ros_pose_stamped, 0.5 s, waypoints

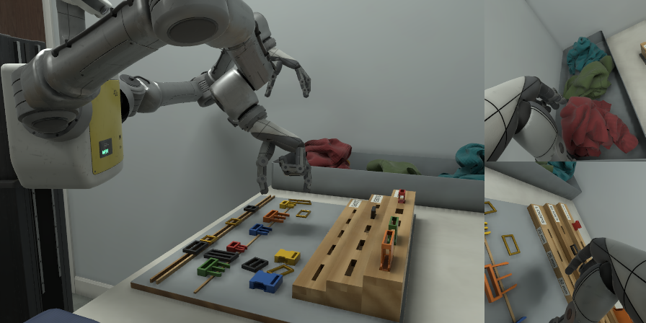R 556 -155 110, 4 -29 -96, 100 9 2, 50, tips 11 6 134, 17 96 135, 7 47 80, -11 44 71. L 591 326 293, 0 0 -100, -100 0 0, 104, tips 9 10 133, 25 -112 135, 6 -113 135, -11 -113 131. Base. Camera 490 -987 329, -3 98 -19, 100 3 0
right_pose: {position: {x: 0.5555, y: -0.1548, z: 0.1098}, orientation: {x: 0.670, y: 0.728, z: -0.092, w: 0.115}}
right_gripper: {position: 0.0497}
right_thumb: {thumb_x: 0.0112, thumb_y: 0.0055, thumb_z: 0.1337}
right_index: {index_x: 0.0166, index_y: 0.0957, index_z: 0.1352}
right_middle: {middle_x: 0.0069, middle_y: 0.0472, middle_z: 0.0801}
right_ring: {ring_x: -0.0110, ring_y: 0.0437, ring_z: 0.0713}
left_pose: {position: {x: 0.5915, y: 0.3256, z: 0.2935}, orientation: {x: 0.707, y: -0.707, z: -0.001, w: 0.001}}
left_gripper: {position: 0.1037}
left_thumb: {thumb_x: 0.0088, thumb_y: 0.0099, thumb_z: 0.1331}
left_index: {index_x: 0.0249, index_y: -0.1125, index_z: 0.1348}
left_middle: {middle_x: 0.0065, middle_y: -0.1126, middle_z: 0.1353}
left_ring: {ring_x: -0.0114, ring_y: -0.1133, ring_z: 0.1313}
base: {forward: 0.0000, left: 0.0000, turn_left: 0.000}

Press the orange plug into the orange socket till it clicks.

right_pose: {position: {x: 0.5266, y: -0.0863, z: 0.0718}, orientation: {x: 0.337, y: 0.886, z: -0.093, w: 0.306}}
right_gripper: {position: 0.0500}
right_thumb: {thumb_x: 0.0116, thumb_y: 0.0051, thumb_z: 0.1337}
right_index: {index_x: 0.0166, index_y: 0.0960, index_z: 0.1351}
right_middle: {middle_x: 0.0070, middle_y: 0.0472, middle_z: 0.0802}
right_ring: {ring_x: -0.0110, ring_y: 0.0437, ring_z: 0.0705}
left_pose: {position: {x: 0.5912, y: 0.3259, z: 0.2935}, orientation: {x: 0.707, y: -0.707, z: -0.001, w: 0.001}}
